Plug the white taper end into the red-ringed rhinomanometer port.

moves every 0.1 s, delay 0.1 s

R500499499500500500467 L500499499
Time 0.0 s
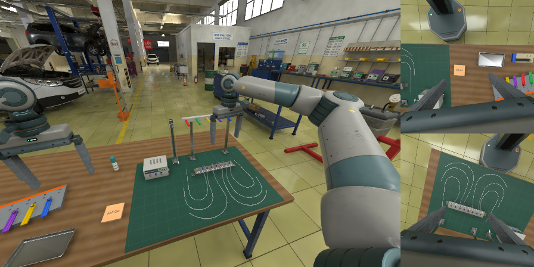C530 R531591393500600500410500456128e603537349 L393587327500600500410500456128e355531251

R497502499
R493506500500500500460
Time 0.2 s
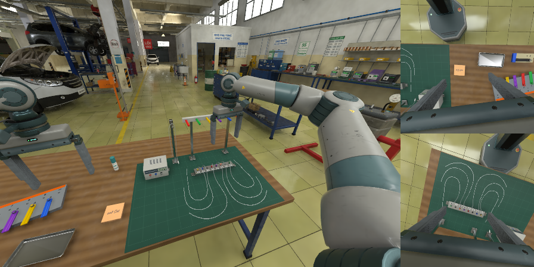C530 R530592393500600500410500456086e603537349 L393587327500600500410500456128e355531252

R484515502502500501460
R474525505503500503460
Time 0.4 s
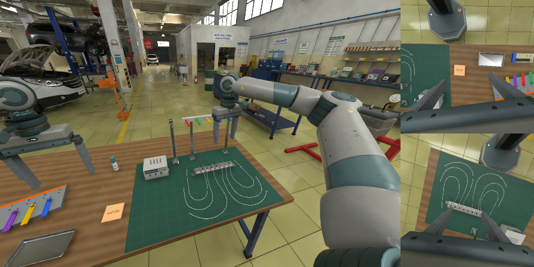C530 R529594394500600500410500456057e601538350 L393587327500600500410500456128e355531252

R463535507506499505469
R454542509509498507500
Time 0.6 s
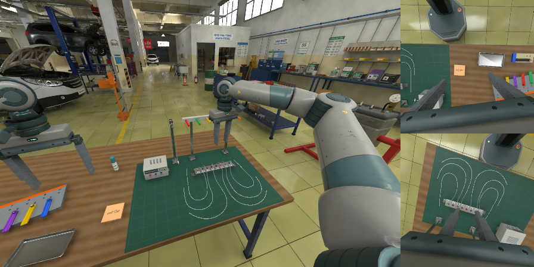C530 R523599395497600503410499456026e599540352 L393587327500600500410500456128e355531252

R449545511511498509500
R447546511513498511500e483522511
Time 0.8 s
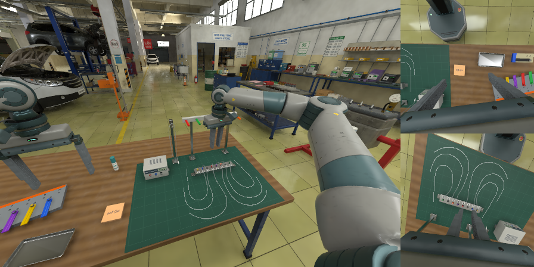C530 R513609398492599510411497454026e596543353 L393587327500600500410500456128e355531252

R446546511513498512500e481522511
R446545511513498512500
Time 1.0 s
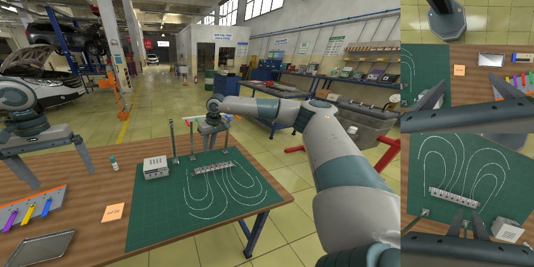C530 R504617400485597517412495453026e593547355 L393587327500600500410500456128e355531252

R446544512514498512500
R445543513514498512500
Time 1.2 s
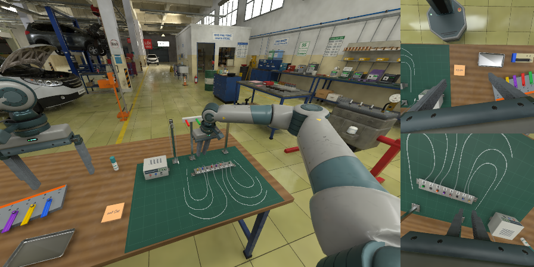C530 R497623401480595522413493452026e590551357 L393587327500600500410500456128e355531252

R445542515515498512500
R446541517515498512500
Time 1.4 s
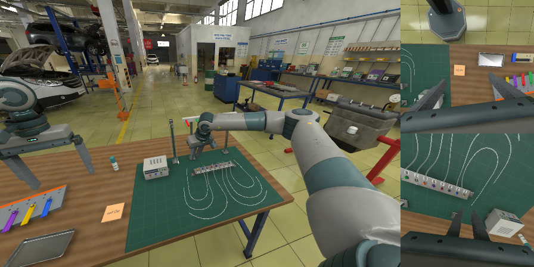C530 R485632405473591532414491450026e586556359 L393587327500600500410500456128e355531252

R449538519513498510500
R455535520510499508500
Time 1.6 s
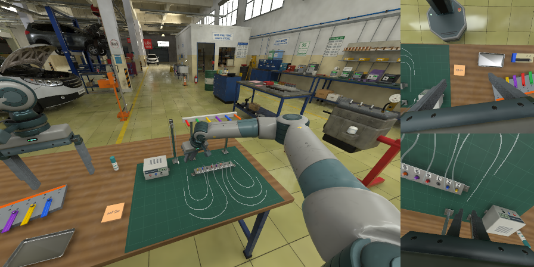C530 R479638407468588536415490449026e581562360 L393587327500600500410500456128e355531252

R465527520507499505500
R476518517
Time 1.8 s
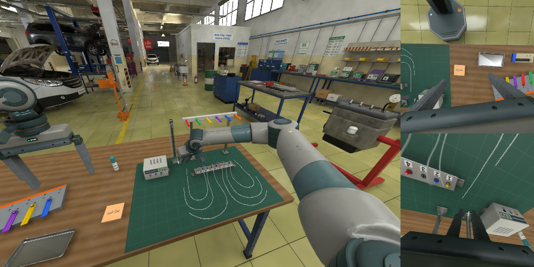C530 R472643411465585540415490448026e575566361 L393588327500600500410500456128e355531251

R487509512
R495503506501500501500 L501499498
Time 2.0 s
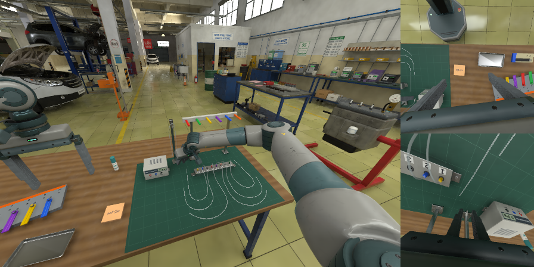C530 R469646413464584541416490447026e572568362 L393588327500600500410500456128e355531251

R499500502
hold
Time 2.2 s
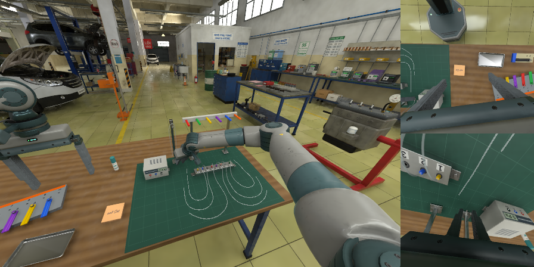C530 R468646414464584541416490447026e572568362 L393588327500600500410500456128e355531251

hold
hold
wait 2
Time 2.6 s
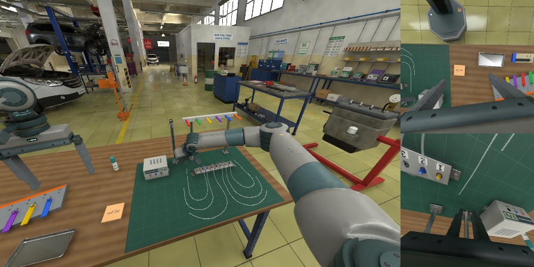C530 R468646414464584541416490447026e572568362 L393588327500600500410500455128e355531251

R501498498
hold
hold
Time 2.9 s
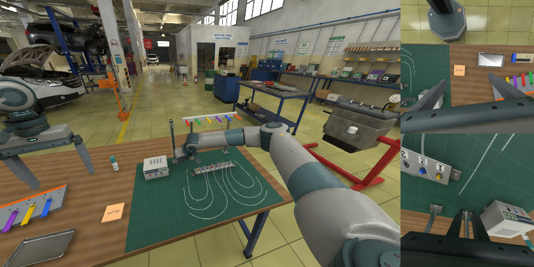C530 R468646414464584541416490447026e572568362 L393588327500600500410500456128e355531251

hold
R499500502
R496502506
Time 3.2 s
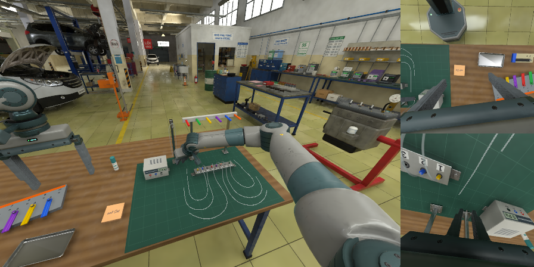C530 R468646414464584541416490447026e572568362 L393588327500600500410500456128e355531251

R492505511
R490507515
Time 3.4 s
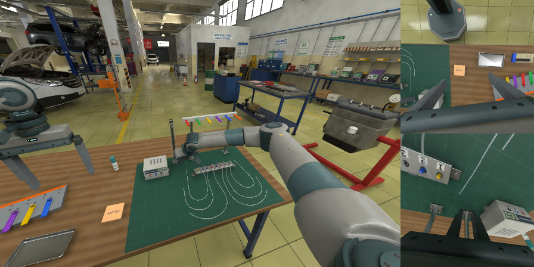C530 R468646415464584541416490447026e570569362 L393588327500600500410500456128e355531252

R490507514
R492505511
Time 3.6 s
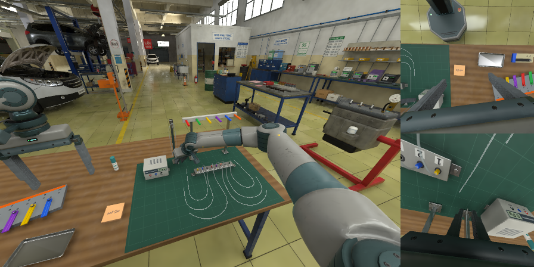C530 R465648419464584541416489447026e567570362 L393588327500600500410500456128e355531251

R495502506
hold
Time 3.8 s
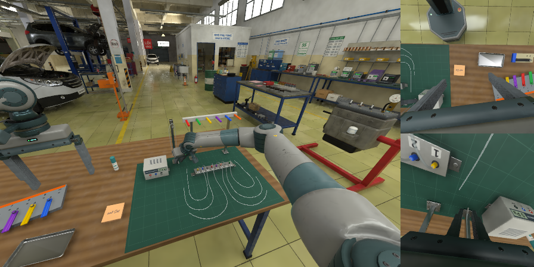C530 R464649420464584541416490447026e566570362 L393588327500600500410500456128e355531251

hold
R501499499500500500492
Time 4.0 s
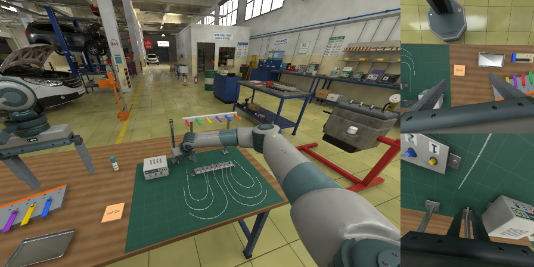C530 R464649420464584541416490447026e565570362 L393588327500600500410500456128e355531251

R501499499
hold
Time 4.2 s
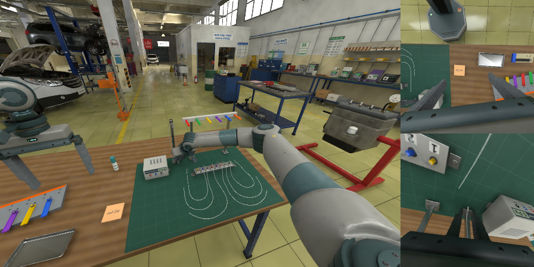C530 R464649420464584541416490447018e565570362 L393588327500600500410500456128e355531251

hold
R500498499500500500482
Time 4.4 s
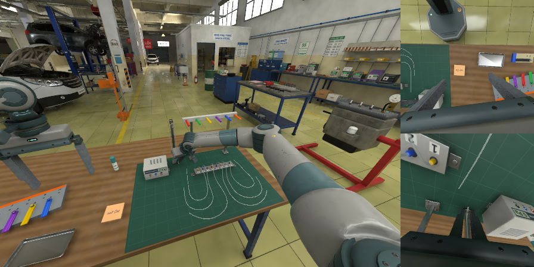C530 R464649420464584541416490447018e565570362 L393588327500600500410500456128e355531251

hold
hold
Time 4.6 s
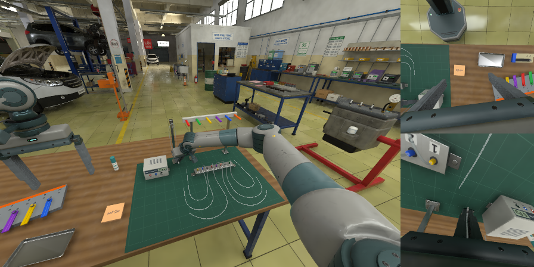C530 R464649420464584541416490447006e565570362 L393588327500600500410500456128e355531251

hold
hold
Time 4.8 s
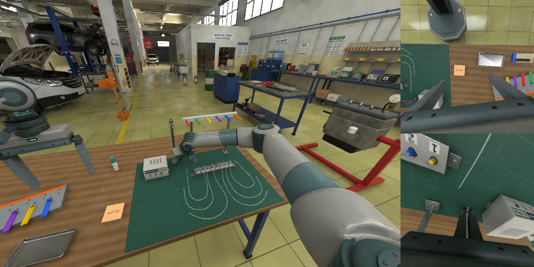C530 R464649420464584541416489447006e565570362 L393588327500600500410500456128e355531251

R501499499
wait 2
R501498493
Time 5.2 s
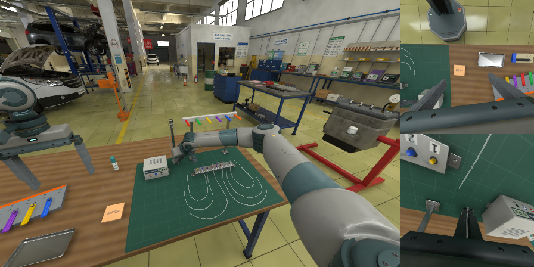C530 R464649420464584541416490447006e565570362 L393588327500600500410500456128e355531251

R502497486500501500500
R504495474496507502500e505495500
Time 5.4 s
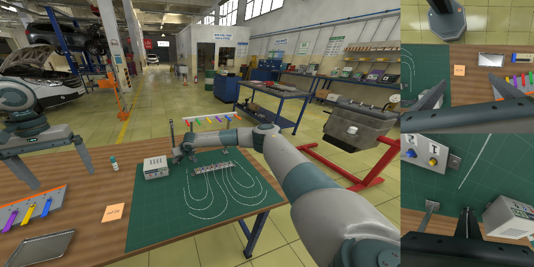C530 R464649419464584541416489447006e566570362 L393588327500600500410500456128e355531251

R505494466491516504500e504495500
R505494463485527507500e501499500
